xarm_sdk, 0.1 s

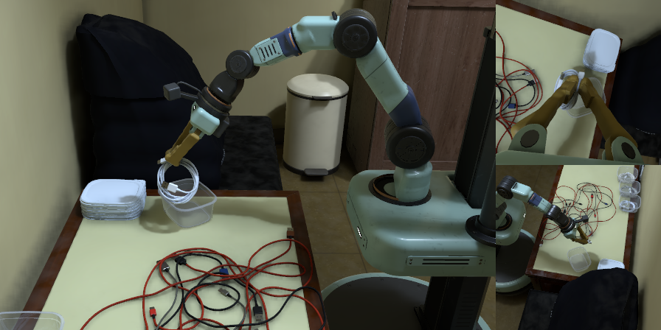R 492 -56 159, 58 3 -82, 3 -100 -1, 3. Camera 386 882 627, -4 -89 -46, -100 3 3
arm.set_servo_cartesian([491.9, -56.5, 158.9, -179.2, -35.3, 1.4])
arm.set_gripper_position(23)

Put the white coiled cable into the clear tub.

arm.set_servo_cartesian([478.3, -93.0, 158.9, -180.0, -35.0, 4.3])
arm.set_gripper_position(2)
